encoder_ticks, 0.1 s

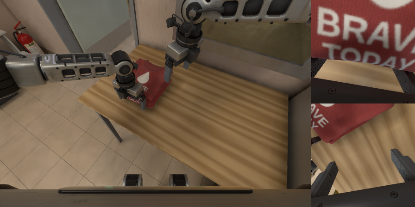R joints 100 28 -105 95 -83 73 -157, 469 -78 928, 6 8 -99, 68 -73 -2, 94. L joints 73 29 -96 92 74 -76 36, 441 106 780, 0 0 -100, -49 -87 0, 110. Torso joints 392. Base. Head 0 56. Camera 111 0 1253, 56 0 -83, 0 -100 0
3184,2364,855,3128,1098,2884,256,94,2875,2380,951,3090,2891,1185,2458,110,392,0,0,2048,2048,2686

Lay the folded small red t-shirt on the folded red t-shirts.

3170,2336,857,3079,1089,2872,250,89,2875,2380,951,3089,2891,1185,2456,110,392,0,0,2048,2046,2685
